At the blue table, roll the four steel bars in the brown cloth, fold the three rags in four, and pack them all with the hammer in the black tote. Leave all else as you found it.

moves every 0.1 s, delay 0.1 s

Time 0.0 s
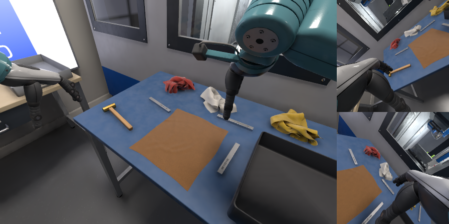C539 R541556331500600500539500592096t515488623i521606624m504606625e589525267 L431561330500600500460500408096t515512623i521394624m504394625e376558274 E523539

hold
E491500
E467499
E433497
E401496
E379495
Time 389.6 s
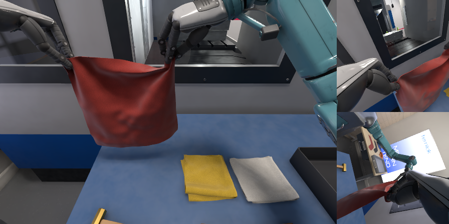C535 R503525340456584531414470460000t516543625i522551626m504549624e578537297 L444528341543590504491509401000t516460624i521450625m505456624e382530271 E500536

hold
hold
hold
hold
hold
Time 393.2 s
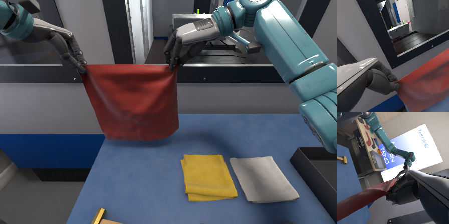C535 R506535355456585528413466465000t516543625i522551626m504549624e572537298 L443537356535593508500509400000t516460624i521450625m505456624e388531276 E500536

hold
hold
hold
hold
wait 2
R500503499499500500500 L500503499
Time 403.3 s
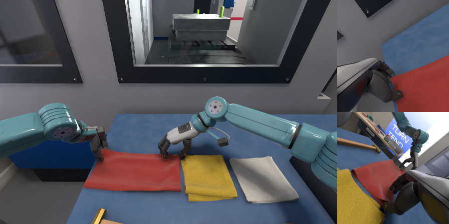C535 R506610340483599499402483492037t515521624i521573625m504573625e585559293 L444609342517597486516483403037t515479625i521427625m505427625e386554274 E500536

R501495500 L499496503501500501500
R502492501500500499500 L499494505501501501500
R503491501 L499492506501502501500
R504490501500500499500 L499491507502502500500
R504490501500500499500 L499491507
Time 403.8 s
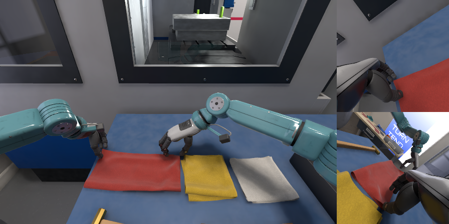C535 R508606340484599499402484492037t515521624i521573625m504573625e586557293 L443606344516598487515485402037t515479625i521427625m505427625e386553275 E500536

R503492501500500499500 L498493505501501500500
R502495501500500499500 L499495504
R501497500 L499497502
hold
L500500500
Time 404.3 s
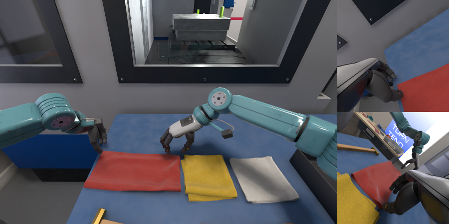C535 R509603340486599499401486492037t515521624i521573625m504573625e587555294 L443604346516598488514486402037t515479625i521427625m505427625e386552275 E500536

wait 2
R499499499 L501499500501503501500
R497498498500500499500 L503498500501505501500
R496497497 L504497500501508501500
R495496495500501499500 L506496500502511500500
R494495494500501499500 L507494500502515501500
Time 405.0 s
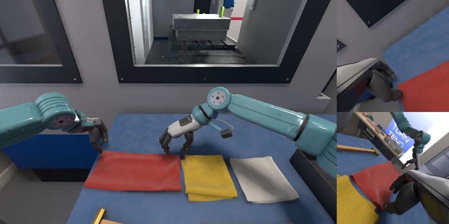C535 R507602339487599499401487492037t515521624i521573625m504573625e587554294 L444603346513598488505487401037t515479625i521427625m505427625e386552275 E500536

R492494493500501498500 L508493500502518501500
R492494492500501498500 L509493501503518501500
R492494492500501498500 L509494500503518501500
R492494493500501499500 L510493500503518501500
R491494493500501499500 L510493500502519501500
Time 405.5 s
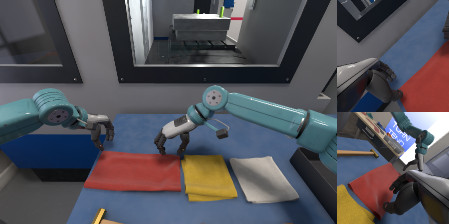C535 R504599335490599499401490494037t515521624i521573625m504573625e586552294 L448599346508599490473492404037t515479625i521427625m505427625e387551276 E500536

R492493493500501498500e498490502 L509493500502519502500
R492493492500501498500e498489502 L509493500503518501500
R490495491500501499500 L510495499502518501500
R489497492500502499500 L510497498502518501500e504497505
R488500492 L512499498502518500500
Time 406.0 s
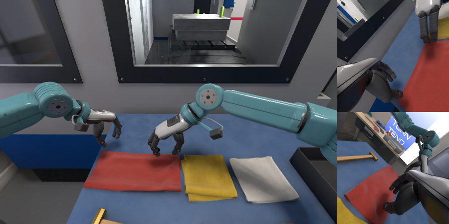C535 R498596331493600500400493497037t515521624i521573625m504573625e585547295 L454596346502600493440495420037t515479625i521427625m505427625e389550278 E500536

R487501491500501498500 L512501498502518500500
R485502490500501498500 L513503497501519500500
R484504490500502499500 L514505496501519500500
R483505490500502499500 L515505496501518499500
R483505490500502499500 L515505496502518499500
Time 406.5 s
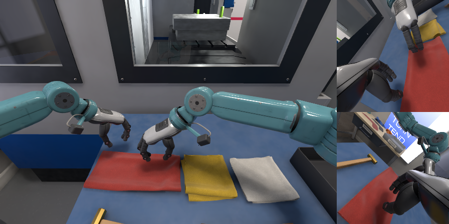C535 R491597326495600500400495499037t515521624i521573625m504573625e580546297 L460597344500600495419497442037t515479625i521427625m505427625e393552281 E500536

R483505490500502499500 L515505496502519499500
R484505490500502499500e488495503 L515506496501519500500
R484505490500501499500 L515505496501518500500
R484505490500501499500 L514505496501518499500
R483505489500502499500 L514505496501518499500
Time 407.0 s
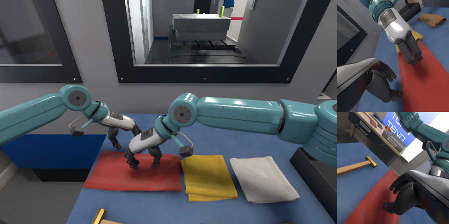C535 R483600321498600500400498502037t515521624i521573625m504573625e574545298 L468600342500600498404499472037t515479625i521427625m505427625e399555285 E500536

R483505490500502499500 L515505496501518500500e515501509
R486504492500501499500 L513504496502516500500
R489503493500501499500 L510504497501513500500
R491502495500501499500 L508503498500510500500
R493502496 L506502499500507500500
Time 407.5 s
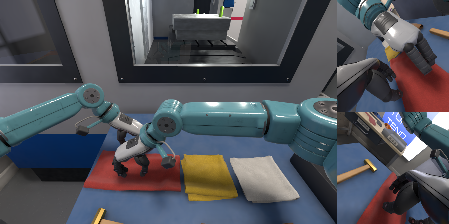C535 R475602316500600499400500505037t515521624i521573625m504573625e567544299 L474602341500600500400500501037t515479625i521427625m505427625e406556290 E500536

L503501499501504500500
hold
L500500500
hold
R500501500 L500501500
R500506500 L500505500
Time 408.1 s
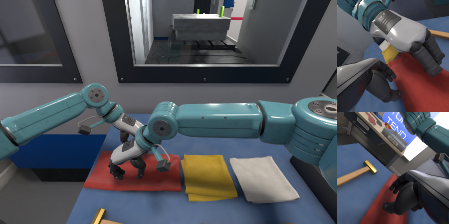C535 R474602316500600499400500505037t515521624i521573625m504573625e567544299 L476603340500600501400500506037t515479625i521427625m505427625e407557290 E500536

R500511500 L500510500
R501513500501501500500 L500513501499499500500
R501513500 L500513501
R501513500 L500513500
R500512501e498503500 L499512500
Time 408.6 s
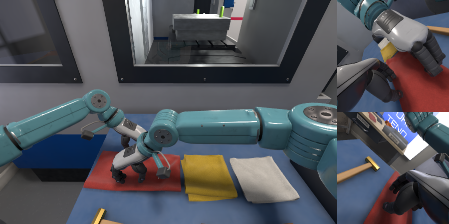C535 R474609316500600500400500506037t515521624i521573625m504573625e567548299 L476609340500600500400500505037t515479625i521427625m505427625e408560290 E500536

R500508500 L499507500
L500502500
hold
hold
L500501500
R500502500 L500503500
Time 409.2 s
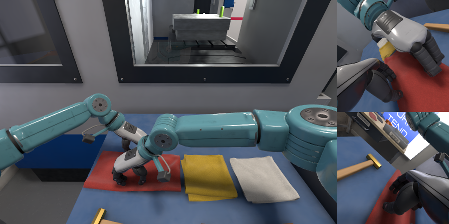C535 R474611316500600500400500506037t515521624i521573625m504573625e566548299 L476611340500600500400500505037t515479625i521427625m505427625e408561289 E500536

R500503500 L500504500
R500503500 L500504500
R500502500 Lm499500500
hold
hold
R500502500t500505500i500496500m500495500 L500503500t500494500i500505500m500504501
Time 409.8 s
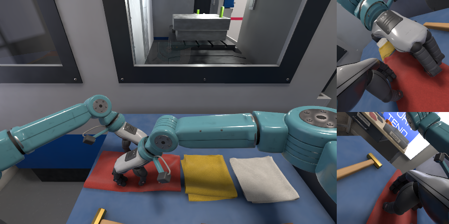C535 R474612316500600500400500506037t515521624i521573625m504573625e566548299 L476611341500600500400500505037t515479625i521428625m504428625e408561289 E500536

hold
R500503500i500496500m500495500 L499504500t500494500i500505500m500505500
Rt500504500i500496500m500495500 Lt500494500i500505500m500505500
Rt500504500i500496500m500495500 Lt500495500i500505500m500505500
Rt500504500i500496500m500495500 Lt500494500i500505500m500505500
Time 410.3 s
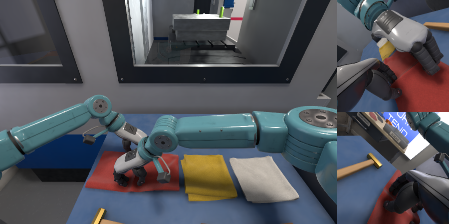C535 R474612316500600501400500506025t515526624i521566625m504565625e566549299 L476611341501600500400501505022t515472625i521435625m504435625e408561290 E500536

R500504501t500504500i500496500m500495500 Lt501494500i500505500m500505500
Rt500504500i500496500m500495500 Lt501494500i500505500m500505500
Rt500505500i500496500m500495500 Lt501494500i500506500m500505500
R501503500t500505500i500496500m500495500 Lt500494500i500506500m500505500
Rt500505500i500496500m500495500 Lt500493499i500506500m500505500
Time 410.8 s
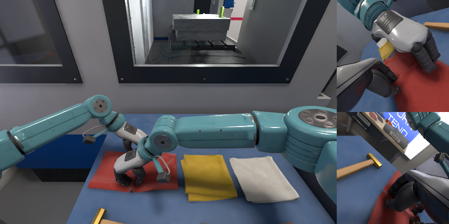C535 R474612316500600501400500506014t515531624i521560625m504558625e566548299 L476611341501600500400500505009t515466625i521442626m504442625e408561290 E500536

Rt500505500i500496500m500495500 Lt500497499i500507499m500505500
Rt500505500i500496500m500495500 Li500507499m500505500
Rt500506500i500496500m500495500 Li500507499m500505500
R500504501t501506499i500496500m500494499 Li500506499m500505500
Rt501507499i500495500m500494499 Li500506498m500505500
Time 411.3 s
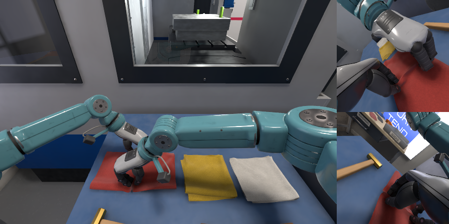C535 R474612316500600501400500506003t514535625i521554625m504552626e566548299 L476611341501600500400501505003t515466625i521449626m504449626e408561290 E500536

Rt501503499i500495500m500498499 Lt501492498m500502499
R501504500i500494499 Lt502479493i498511495m501505497
R501504500t501504499i500496499m501498499 Lt503468487i497517492m501508495
Rt502515496i499492497m501494498 Lt504465485i497519490m501510494
Rt503526490i498485493m501491496
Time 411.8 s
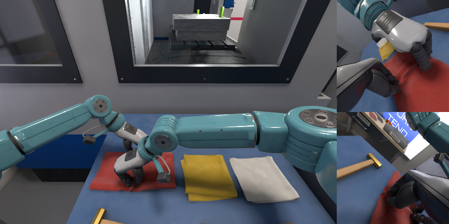C535 R474612316500600501400500506001t515535625i521551626m504550626e566549299 L476611341501600500400501505000t515465625i522452625m505450625e408561290 E500536

Rt504533485i498480490m501488494 Lm500510495
Rt504533485i498480490
hold
hold
hold
hold
R500504499
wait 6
R500503499 L500503500
R500501499 L500501500
R500498499 L499498501
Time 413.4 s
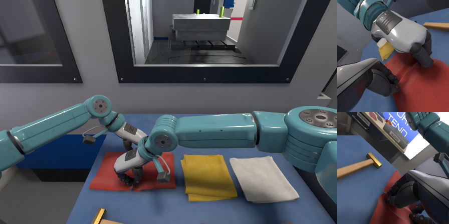C535 R474612316500600501400500506000t515536625i521550625m508550626e566548299 L476611340500600500400500505000t515464625i522451625m503451625e408561289 E500536

R501494499499500500500 L499495501
R501490499 L500491501
R500488499 L500488500
R500488499 L500487500500501501500
R500488500 L500488500
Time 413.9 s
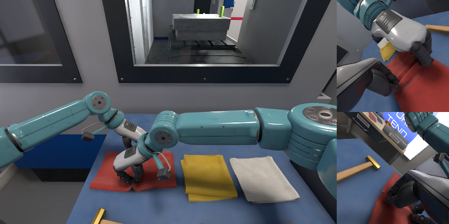C535 R474607316500600500400500506000t515536625i521550625m508551626e567546299 L475607340500600500400500505000t515464625i522451625m503451625e408559290 E500536

R500490500499499500500 L501490501
R500491500 L500492501
R500494500 L500494500
R500496499 L500495500
R500498499
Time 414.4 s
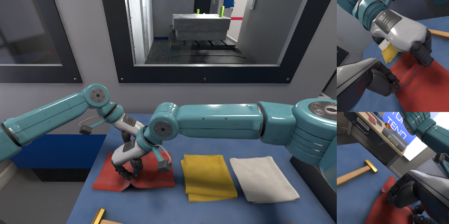C535 R474603316500600499400500505000t515536625i521550625m508551626e567544299 L476603340499600500400499506000t515464625i522451625m503451625e408557290 E500536

R500499500
hold
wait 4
R500497500 L499497500
R499493500 L499492500
R499488500 L498487500
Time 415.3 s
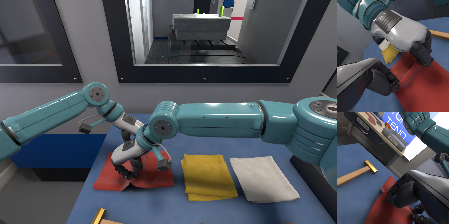C535 R474601316500600499400500505000t515536625i521550625m508551626e567544299 L475601340499600500400499506000t515464625i522451625m503451625e408556290 E500536

R498484500e499488500 L498485500500499500500
R498479500 L497480500
R497476500 L497476500500499499500
R496476499500499500500 L496475500e496486500
R494476500 L494476500500499500500
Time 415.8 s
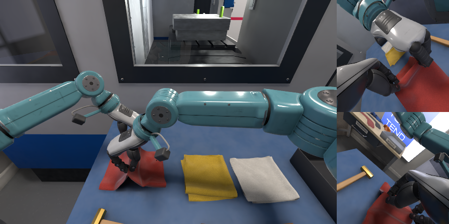C535 R473591316500600499400500505000t515536625i521550625m508551626e566537299 L474591340500600500400500504000t515464625i522451625m503451625e406551290 E500536

R492477500501499500500 L491478500
R490478500 L489478500500499500500
R488480500500499500500 L487479499500498500500
R487480499500498500500 L485481499
R487483499500498500500 L485483500500499500500
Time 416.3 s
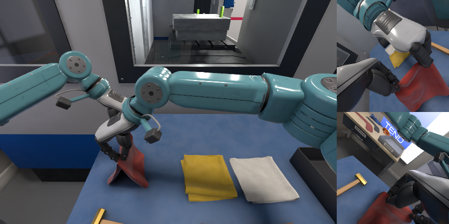C535 R467578316500600500400500502000t515536625i521550625m508551626e561533299 L468579340500600500400500502000t515464625i522451625m503451625e402546289 E500536

R489486500 L488486500500499500500
R492490500 L491490500
R494493500500499500500 L494493500
R497496500 L497496500
hold
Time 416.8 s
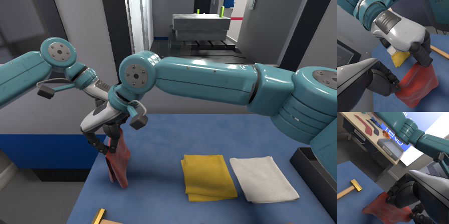C535 R463574315500600500400500500000t515536625i521550625m508551626e556531298 L463574340500600500400500501000t515464625i522451625m503451625e400544288 E500536

hold
R500500500
hold
hold
hold
